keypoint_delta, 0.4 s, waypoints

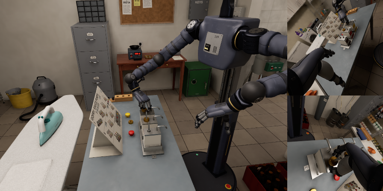R -8 653 1066, 0 100 0, 75 0 -66, 39, tips 15 20 124, 24 74 125, 6 74 125, -10 40 66, -22 39 59. L 279 480 630, 0 100 0, 86 0 -51, 96, tips 15 12 123, 21 -106 124, 4 -106 125, -13 -107 122, -28 -104 102. Base. Camera 807, -1 46 89, 100 2 0

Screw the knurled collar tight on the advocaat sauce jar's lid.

R500500500508500492492500507t500506500i500494500m500493500r500500500l500500500 L500500500 B500500500
